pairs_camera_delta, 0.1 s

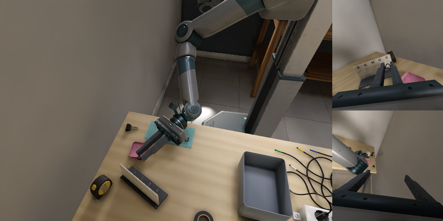R 41 -555 938, -59 79 -16, -81 -57 14, 128. L -88 162 757, -73 61 -29, -63 -46 62, 20. Camera 739, -1 -69 -72

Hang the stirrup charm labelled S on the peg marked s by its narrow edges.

R: position x=+0 y=+0 z=+0 rotation rx=+0.0 ry=-0.1 rz=+0.1 | L: position x=-11 y=+4 z=-2 rotation rx=+3.5 ry=-6.7 rz=+0.8 grip=-2
